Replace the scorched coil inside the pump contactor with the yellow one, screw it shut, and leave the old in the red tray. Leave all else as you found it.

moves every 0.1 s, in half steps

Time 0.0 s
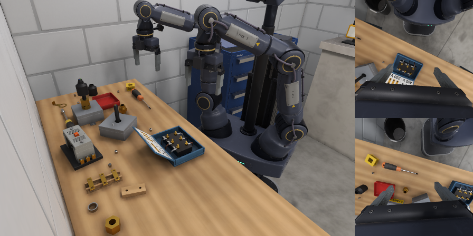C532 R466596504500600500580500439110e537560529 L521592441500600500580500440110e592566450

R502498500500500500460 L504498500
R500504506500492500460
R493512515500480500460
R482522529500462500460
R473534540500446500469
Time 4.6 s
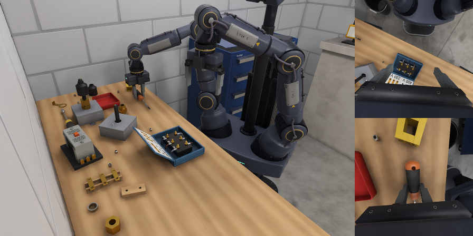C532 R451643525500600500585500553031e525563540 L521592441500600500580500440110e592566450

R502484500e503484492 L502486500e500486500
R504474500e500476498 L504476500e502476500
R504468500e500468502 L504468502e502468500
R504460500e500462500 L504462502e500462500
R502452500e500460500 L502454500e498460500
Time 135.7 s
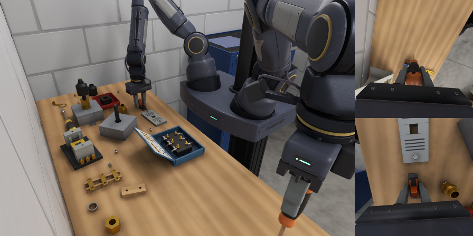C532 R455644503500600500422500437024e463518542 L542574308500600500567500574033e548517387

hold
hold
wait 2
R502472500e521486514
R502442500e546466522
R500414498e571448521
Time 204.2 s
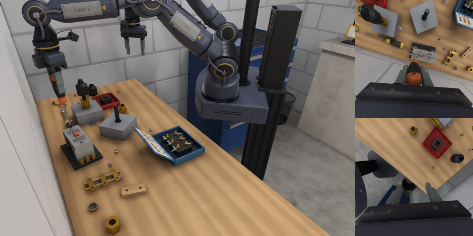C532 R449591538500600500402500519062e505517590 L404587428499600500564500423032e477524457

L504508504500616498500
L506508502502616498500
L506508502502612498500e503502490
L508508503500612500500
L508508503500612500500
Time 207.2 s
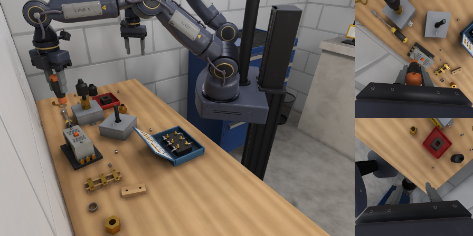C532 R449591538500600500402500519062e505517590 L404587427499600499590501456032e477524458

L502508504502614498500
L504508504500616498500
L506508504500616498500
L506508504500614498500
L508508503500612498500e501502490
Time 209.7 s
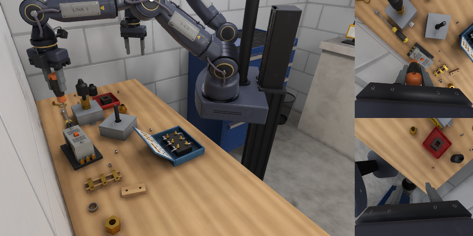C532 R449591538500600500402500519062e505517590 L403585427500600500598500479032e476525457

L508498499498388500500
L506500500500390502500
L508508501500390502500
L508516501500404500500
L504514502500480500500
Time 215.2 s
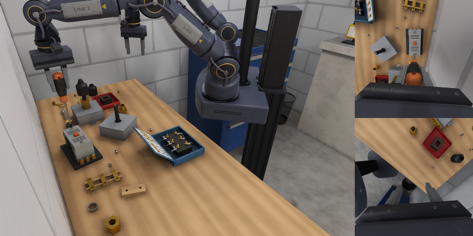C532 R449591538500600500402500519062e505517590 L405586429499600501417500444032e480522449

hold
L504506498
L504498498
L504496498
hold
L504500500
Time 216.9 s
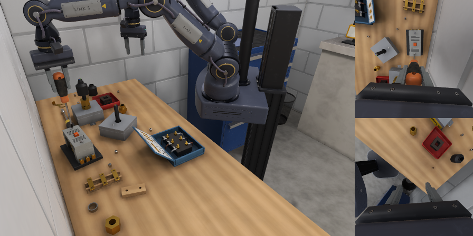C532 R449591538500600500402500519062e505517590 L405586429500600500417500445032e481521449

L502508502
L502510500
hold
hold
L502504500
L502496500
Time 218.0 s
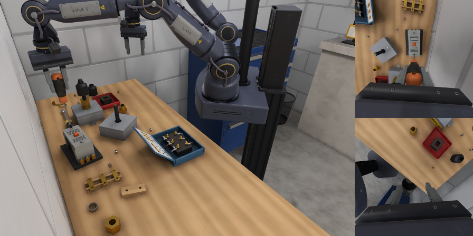C532 R449591538500600500402500519062e505517590 L404587428500600500417500445032e480523449

L502508502
hold
hold
L502502502
L502496502
L504494504
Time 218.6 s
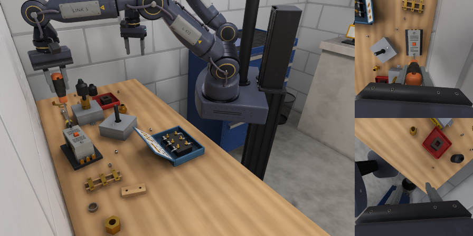C532 R449591538500600500402500519062e505517590 L404586428501600500417500445032e480523449

L503494508
L505500508
L504506504500498500500
L502506500
L502510500
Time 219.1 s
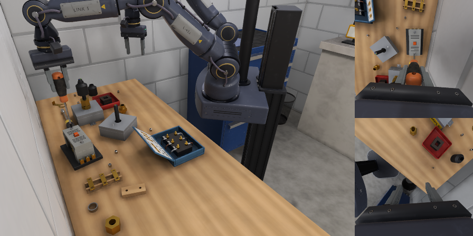C532 R449591538500600500402500519062e505517590 L404586429500600500417500444032e480522450

hold
hold
L502502500
L504496500
L506494502
L508494503
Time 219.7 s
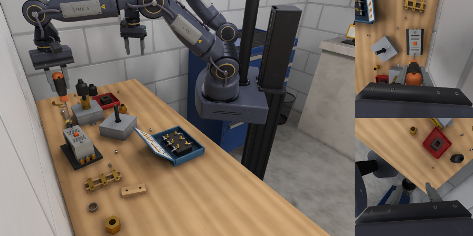C532 R449591538500600500402500519062e505517590 L405586429500600500417501444032e480522450

L506500502
L504506502
L502506502
L502508500
L502510500
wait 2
L502502500
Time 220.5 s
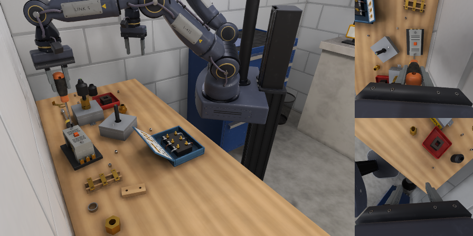C532 R449591538500600500402500519062e505517590 L405586429500600500417500444032e481522450

L502496500
L498494500
L496496498
L498500498
L502504500
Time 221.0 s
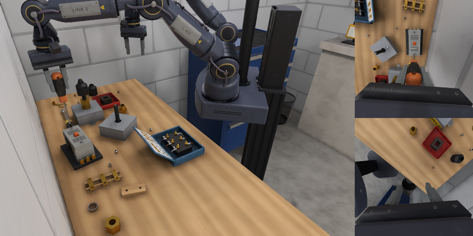C532 R449591538500600500402500519062e505517590 L404586429501600500417501444032e480523449

L502506502
L502506502
hold
hold
L502496500502454502500
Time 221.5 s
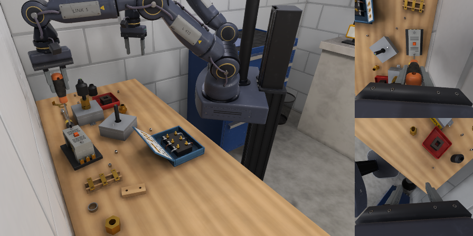C532 R449591538500600500402500519062e505517590 L404587429501600500417501444032e479523449

L502486500500408502500
L500486500500390500500
L500492498500390500500
L500496496500392500500
L500496496500388500500e489508517
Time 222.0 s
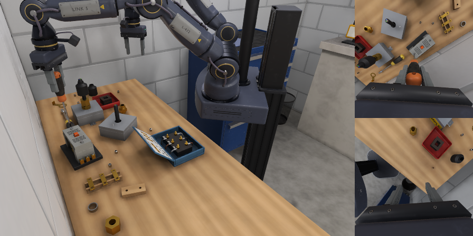C532 R449591538500600500402500519062e505517590 L403585428500600500499500400032e478523452

L502498498500388500500
L504498498500390500500
L504498496500388500500
L504498496500388500500
L506496498500388500500
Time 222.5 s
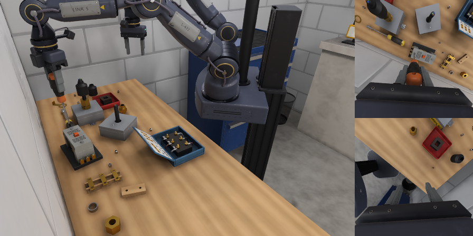C532 R449591538500600500402500519062e505517590 L403585427500600500586500449032e477524456

L508496499500388500500
L508498499500386500500
L506500500500388500500
L506508502500390500500
L508516503500404500500e490510521
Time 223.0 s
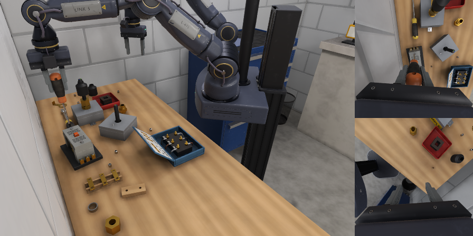C532 R449591538500600500402500519062e505517590 L404586426500600500587500550032e476524459

L504512500500480500500
L498508502498566500500
L496508502498604500500
L498508502500614502500
L498506502502614502500
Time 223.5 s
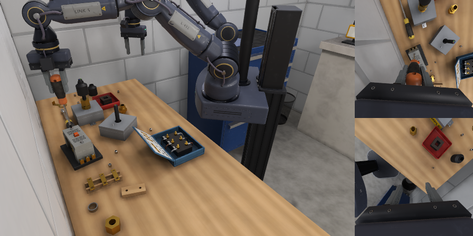C532 R449591538500600500402500519062e505517590 L404587427500600499600500507032e476525458

L498506502502614500500
L500506504500614500500
L502506504500616500500
L502506504502614500500
L502506504502614500500
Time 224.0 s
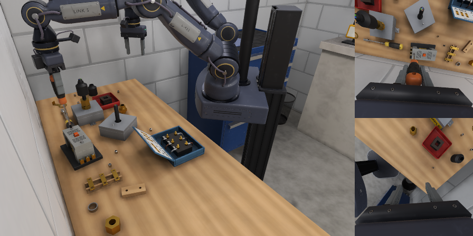C532 R449591538500600500402500519062e505517590 L403587427500600500555500416032e477524454

L504506504500614500500
L506506504500614500500
L506506504500616500500e503498492
L506506502500616500500
L508506503500614500500
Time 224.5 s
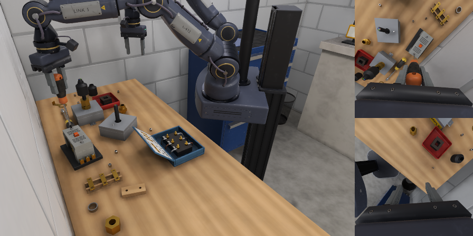C532 R449591538500600500402500519062e505517590 L404587429500600500455500411032e479522451

L506504500500600500500
L502494500500522498500
L500486500500436498500
L500484500500398500500
L500490500500390502500
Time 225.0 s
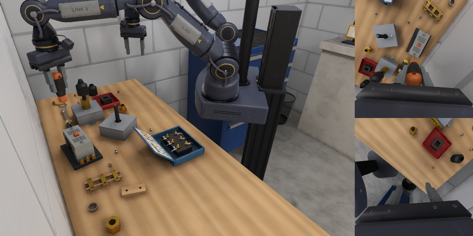C532 R449591538500600500402500519062e505517590 L404586428500600501459501409032e479523451

L500494498500390500500
L500496496500388500500
L500498496500388500500
L502498498500390500500
L504498498500388500500
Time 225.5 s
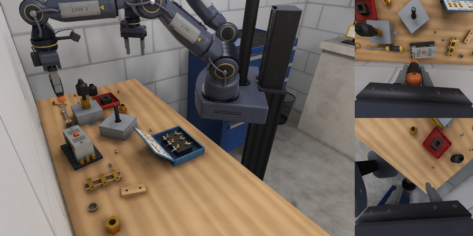C532 R449591538500600500402500519062e505517590 L403585427500600500558500419032e478524453

L506498498500388500500e491506517
L506498496500388500500
L506498498500388500500
L508498499500390500500
L508500499500388500500
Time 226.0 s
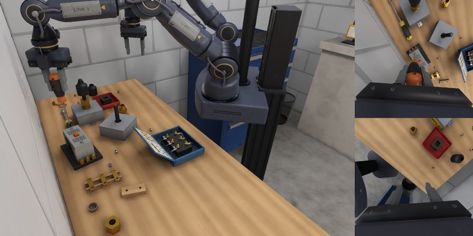C532 R449591538500600500402500519062e505517590 L404586426500600500599500511032e477524457

L508508503500390500500
L508518503500398500500
L506514500500434500500
L502508500498476500500
hold
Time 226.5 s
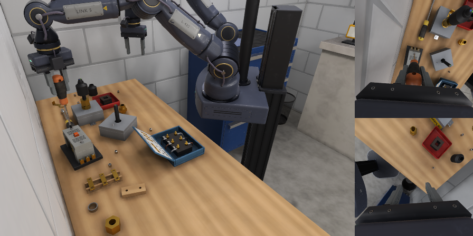C532 R449591538500600500402500519062e505517590 L405587426500600500568500573032e476524460

hold
L502508500
L502508500500506500500
L500508500500532500500
L500508500500560500500
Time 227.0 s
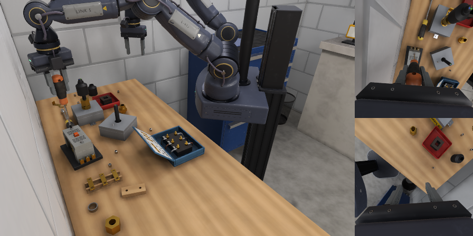C532 R449591538500600500402500519062e505517590 L405587426500600500575500566032e476525460

L500508500500572500500
L500508500500576500500
L500508500500574500500e496504496
L500508502500574500500
L500508502500574500500
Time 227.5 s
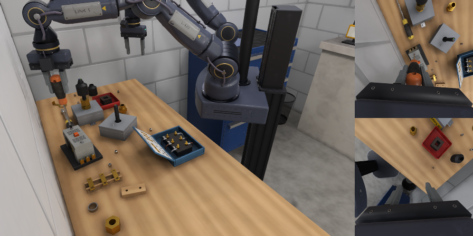C532 R449591538500600500402500519062e505517590 L404587427500600499600500505032e476524458

L500508502500574500500
L500508502502576500500
L500508502502576500500
L502508504500574500500
L502508504500576500500
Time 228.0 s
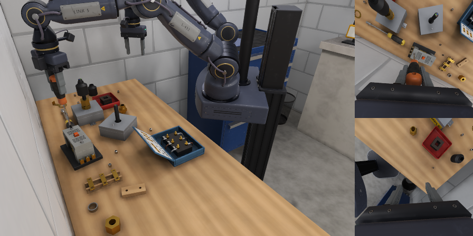C532 R449591538500600500402500519062e505517590 L404587427500600500581500441032e477524455

L502508504500574500500
L502508504500576500500
L504508504502574500500
L504508502502574500500
L504508502500576500500
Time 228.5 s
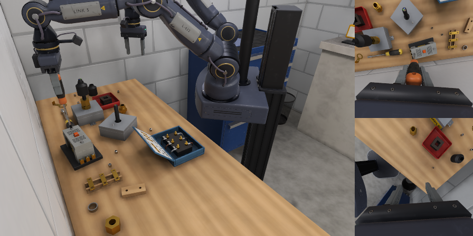C532 R449591538500600500402500519062e505517590 L403587428499600500525500403032e478523453

L504508504500576498500
L504508502500574498500
L506508502500574500500
L508508503500576500500
L506508502500572500500
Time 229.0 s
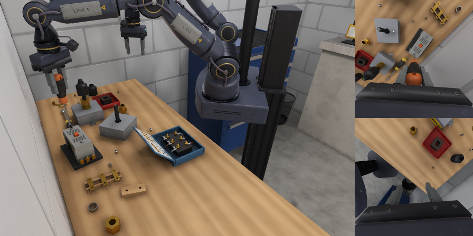C532 R449591538500600500402500519062e505517590 L404587429499600500458500409032e480522450

L504508500500544498500
hold
hold
L502496498500452500500e491506511
L500486498500402500500
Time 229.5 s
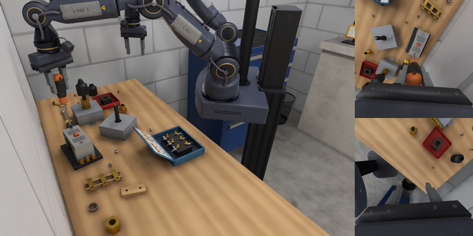C532 R449591538500600500402500519062e505517590 L404587429500600500453500412032e480522450

L498484498500382498500
L500490498500384500500
L502496496500382500500
L504500496500384500500
L504510496500384500500
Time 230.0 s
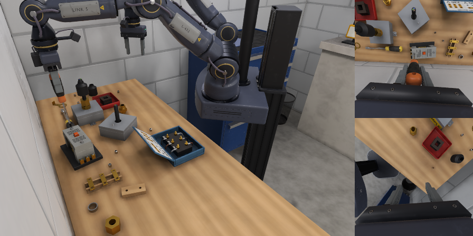C532 R449591538500600500402500519062e505517590 L403586427500600500559500419032e478524454

L504518496500390500500
L504512498500432500500
L504508500500476500500
hold
hold
